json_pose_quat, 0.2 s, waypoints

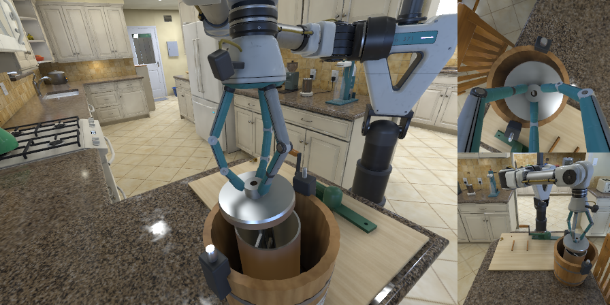R 673 -285 302, 11 4 -99, -57 -82 -10, 25, tips 0 -18 199, 17 11 199, -16 10 199. Base. Camera 950 -191 497, -81 -39 -43, -41 91 -6
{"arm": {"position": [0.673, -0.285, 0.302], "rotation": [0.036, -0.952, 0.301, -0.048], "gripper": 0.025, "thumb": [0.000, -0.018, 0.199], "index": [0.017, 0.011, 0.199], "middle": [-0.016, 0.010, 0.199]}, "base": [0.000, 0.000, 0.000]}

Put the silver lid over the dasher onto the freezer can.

{"arm": {"position": [0.672, -0.283, 0.285], "rotation": [0.029, -0.952, 0.301, -0.059], "gripper": 0.011, "thumb": [0.000, -0.002, 0.194], "index": [-0.003, -0.003, 0.191], "middle": [0.003, -0.002, 0.191]}}
